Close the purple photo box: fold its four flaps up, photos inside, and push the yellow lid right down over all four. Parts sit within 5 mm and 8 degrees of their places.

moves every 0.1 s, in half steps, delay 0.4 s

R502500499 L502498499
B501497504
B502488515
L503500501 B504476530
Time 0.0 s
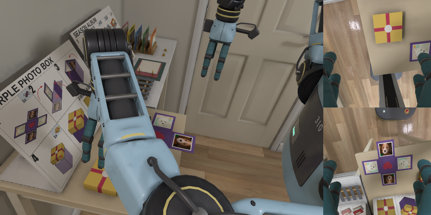C537 R547574407500600500467500406112t519434631i519566631m481566631r481434631e620510428 L480595343500600500533500594112t519566631i519434631m481434631r481566631e512558275

R504500507 B506465545
B509456556
B511450565
B512446570
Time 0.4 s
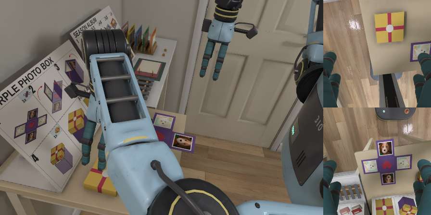C537 R545574407500600500470500405112t519434631i519566631m481566631r481434631e619510430 L480595341500600500530500595112t519566631i519434631m481434631r481566631e513558276

B512444572
B512446570
B511450564
B509457555
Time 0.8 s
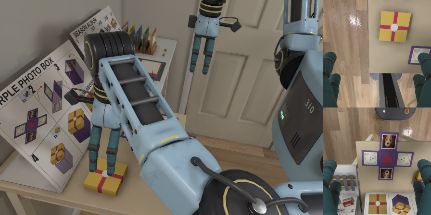C537 R533574415500600500490500401112t519434631i519566631m481566631r481434631e599510453 L483595338500600500510500599112t519566631i519434631m481434631r481566631e529558279

B507466544
B505477531
B502489515
hold
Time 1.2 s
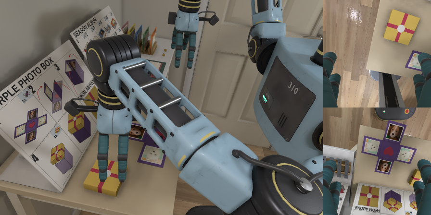C537 R520575420500600500509500400112t519434631i519566631m481566631r481434631e578510469 L486595335500600500491500600112t519566631i519434631m481434631r481566631e543558285

hold
hold
hold
hold
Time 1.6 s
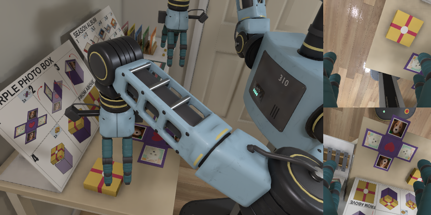C537 R516575420500600500515500401112t519434631i519566631m481566631r481434631e571510473 L487596333500600500485500599112t519566631i519434631m481434631r481566631e547558287

hold
hold
hold
hold
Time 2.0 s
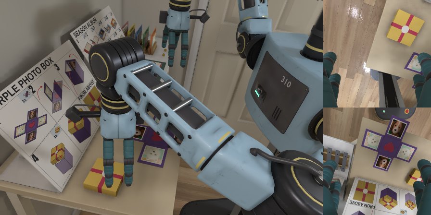C537 R516574420500600500515500401112t519434631i519566631m481566631r481434631e571510473 L487595333500600500485500599112t519566631i519434631m481434631r481566631e546558287

hold
hold
hold
hold
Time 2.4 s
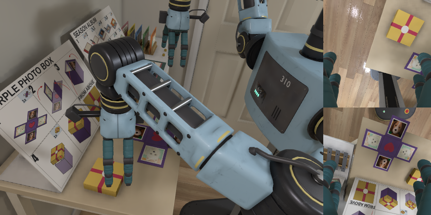C537 R516574420500600500515500401112t519434631i519566631m481566631r481434631e571510473 L487595333500600500485500599112t519566631i519434631m481434631r481566631e546558287

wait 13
R500514516499486503500t500508500i500492500m500492500r500508500e490518525 L513506513501494502500t500492500i500508500m500508500r500492500
R498530534500470507500t500512500i500488500m500488500r500512500e484540554 L526512527502486503500t500488500i500512500m500512500r500488500
R496550554500452512500t500511500i500489500m500489500r500511500e484564580 L541520543504478502500t500488500i500512500m500512500r500488500
R493562570500440516500t500511499i500489499m500489499r500511499e493578589 L548524555505472504500t500489500i500511500m500511500r500489500
R493570577500434516500t500511500i500489500m500489500r500511500e504588591 L554528561505468504500t500489500i500511500m500511500r500489500
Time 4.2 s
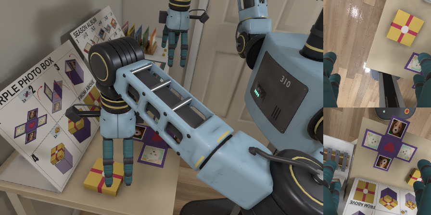C537 R516575421500600500516500401112t519436631i519564631m481564631r481436631e571511474 L487596333500600500485500599112t519564631i519435631m481435631r481565631e546558287

R491572578502432518500t500511495i500489497m500489497r500511497e514598588 L556530562505466504500t500489495i500511497m500511497r500489497
R494572574503430517500t500513488i500488490m500488490r500512490e518612583 L556530562507466503500t500489488i500511491m500511491r500489491
R493570570503430517500t500516482i500486485m500486485r500514485e518630576 L555530560508466505500t500484482i500514485m500514485r500486485
R494568560503430517500t500513485i500485483m500485483r500515483e521636565 L555530560508466505500t500486485i500515483m500515483r500485483
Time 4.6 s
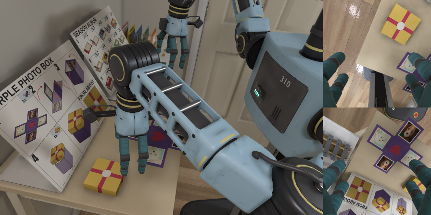C537 R514585432492600498547502412083t519451631i519550631m481550631r481450631e570523489 L494600342497600502470497595083t519549631i519449631m481449631r481551631e547560285

R494566548503430517500t500503498i500495498m500495498r500505498e533598543 L555530560507468503500t500495497i500507496m500507496r500493496
R494564532504430518500t500507498i500486495m500486495r500514495e542538519 L556530562507468503500t500493498i500513495m500513495r500487495
R495558522504430518500t500502499i500498499m500498499r500502499 L557530559507468503500t500499499i500501499m500501499r500499499
R496552509503430517500t500510493i500486492m500486492r500514492 L556530557508466505500t500491495i500512494m500512494r500488494
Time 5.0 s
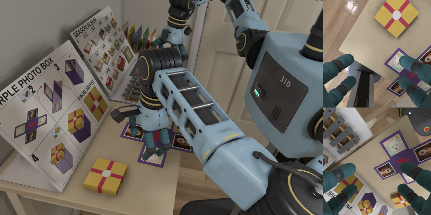C537 R513597444484598493578508438048t519470615i519534619m481534619r481466619e574545504 L503605352493600504451493587049t519531615i519466619m481466619r481534619e547562285

R496548498502430518500t500513491i500481488m500481488r500519488 L556532557507466503500t500501498i500499496m500499496r500501496
R496544479502430518500t500500499i500501498m500501498r500499498 L555534560505468504500t500497497i500505496m500505496r500494496
R498538462502430518500t500497499i500505497m500505497r500496497 L554534561505468504500t500504500i500496498m500496498r500504498
R495532442502430518500t500490504i500513503m500513503r500487503 L555534560506468506500
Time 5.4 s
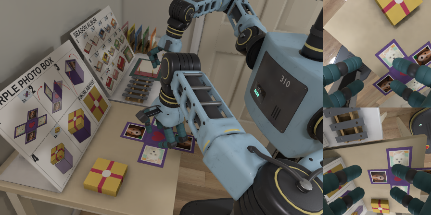C537 R511608448479597486595517476034t519475613i519525615m481525615r481475615e580550506 L513611363490599506435489575036t519526613i519474615m481474615r481526615e545563288

R497528429500432516500i500508501m500508501r500492501 L554536558508468505500m500496500r500504500
R497526415499432517500 L553538556508468505500i500498500
R496524406499432517500 L552540555507468503500
R496524402499430517500e422642473 L551544553505470504500
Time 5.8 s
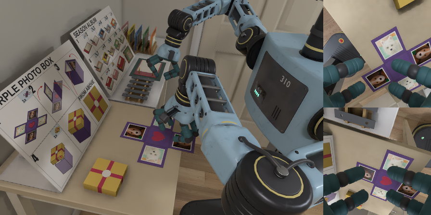C537 R510615443477595477595527517031t519476610i519523610m481523610r481478610e578554507 L522617374485599506422485561036t519526611i519475612m481475612r481525612e541565295

R495528400499432517500 L549548552505472504500
R496534397500430519500 L547554551505474504500
R496542397500432519500 L544558546505474504500
R497560396502432518500 L543562544505476504500
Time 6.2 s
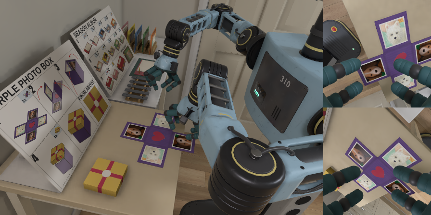C537 R509620428480592468577535553039t519472612i519527612m481527612r481473612e566574505 L530624384482598506412481544038t519527612i519473612m481473612r481527612e538568304

R498576401500436516500 L539562541505478504500
R497580415499446514500 L533554534504482502500
R499570437499460510500 L525540525504486502500
R500544462500478507500 L517524513
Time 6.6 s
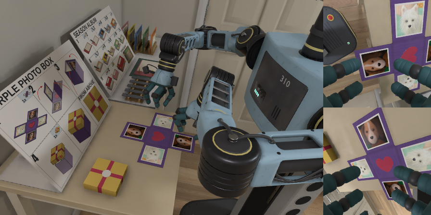C537 R508627410486591461545541579039t519472612i519527612m481527612r481473612e554594495 L538634392478597505407478529039t519527612i519473612m481473612r481527612e536573315

L510510505503496501500
R502506496499498503500
hold
hold
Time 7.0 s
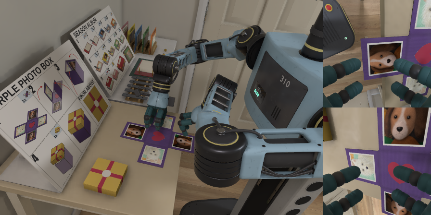C537 R507639398492590458519543588039t519472612i519527612m481527612r481473612e549603486 L542642397476597504405476520039t519527612i519473612m481473612r481527612e536578322

R502500499
hold
hold
R503498498 L503498498
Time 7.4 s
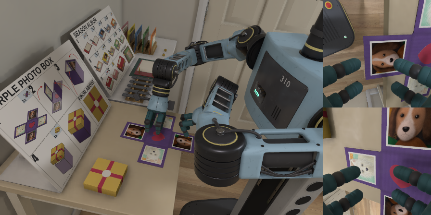C537 R507640397491590457518544588039t519472612i519527612m481527612r481473612e550603486 L542642398476597505405476519039t519527612i519473612m481473612r481527612e536579322

hold
R503498498
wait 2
R503526498 L502528496
R502550496 L502554496
R503556498 L501556497
R502542499500500500500 L499540498
R502526499 L493520500
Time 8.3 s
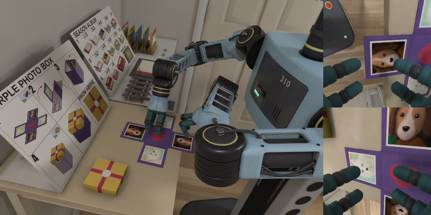C537 R507640397491590457518544588039t519472612i519527612m481527612r481473612e550604486 L543642398476597505405476519039t519527612i519473612m481473612r481527612e536579322

L489510502
R502504499 L485504502
R502504499 L480500503
Ri500501501m500501501 L484494500501500502500
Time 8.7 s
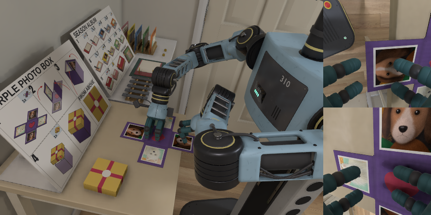C537 R507649397492590457518544588039t519472612i519527612m481527612r481473612e551606486 L542651397476597505405476519039t519527612i519473612m481473612r481527612e537583322

L490486499501500506500
Ri500502502m500502502 L493476500502500511500
L494464501502500515500
Ri500503502m500503502 L489452502504500518500
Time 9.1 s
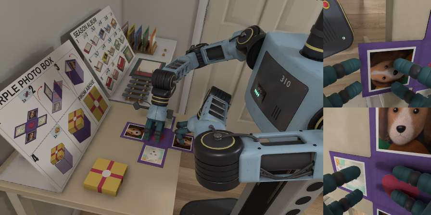C537 R507650397491590457518544588038t519472612i519526611m481526611r481473612e551606486 L539652398477597505405476519039t519527612i519473612m481472612r481527612e537582322

Ri500504502m500504502 L487446501504500521500m500501499
L480444503505500523500
L477446505505500523500i500501499
Ri500505502m500505502 L477454505505500520500
